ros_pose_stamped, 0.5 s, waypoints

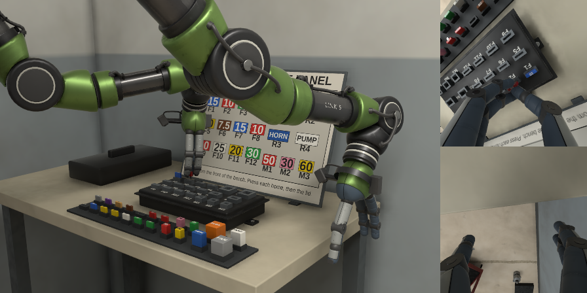R 569 -400 5, 0 0 -100, 100 0 0, 126, tips 0 -75 146, 12 74 147, -12 74 147. L 572 15 73, -19 -10 -98, 61 77 -20, 0, tips 0 5 144, 12 -8 147, -12 -1 144. Base. Camera -225 -773 376, 73 64 -22, 66 -75 -1
right_pose: {position: {x: 0.5689, y: -0.3995, z: 0.0049}, orientation: {x: -0.707, y: -0.707, z: 0.000, w: 0.001}}
right_gripper: {position: 0.1261}
right_thumb: {thumb_x: 0.0000, thumb_y: -0.0748, thumb_z: 0.1456}
right_index: {index_x: 0.0115, index_y: 0.0736, index_z: 0.1467}
right_middle: {middle_x: -0.0115, middle_y: 0.0736, middle_z: 0.1467}
left_pose: {position: {x: 0.5723, y: 0.0154, z: 0.0726}, orientation: {x: -0.333, y: -0.936, z: 0.080, w: 0.075}}
left_gripper: {position: 0.0000}
left_thumb: {thumb_x: 0.0000, thumb_y: 0.0047, thumb_z: 0.1443}
left_index: {index_x: 0.0115, index_y: -0.0075, index_z: 0.1465}
left_middle: {middle_x: -0.0115, middle_y: -0.0014, middle_z: 0.1443}
base: {forward: 0.0000, left: 0.0000, turn_left: 0.000}

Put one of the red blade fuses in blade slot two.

right_pose: {position: {x: 0.5689, y: -0.3995, z: 0.0048}, orientation: {x: -0.707, y: -0.707, z: 0.000, w: 0.001}}
left_pose: {position: {x: 0.5711, y: 0.0156, z: 0.0644}, orientation: {x: -0.333, y: -0.937, z: 0.080, w: 0.074}}
left_thumb: {thumb_x: 0.0000, thumb_y: -0.0045, thumb_z: 0.1397}
left_index: {index_x: 0.0115, index_y: 0.0055, index_z: 0.1404}
left_middle: {middle_x: -0.0115, middle_y: 0.0034, middle_z: 0.1417}
base: {forward: 0.0001, left: 0.0000, turn_left: 0.000}
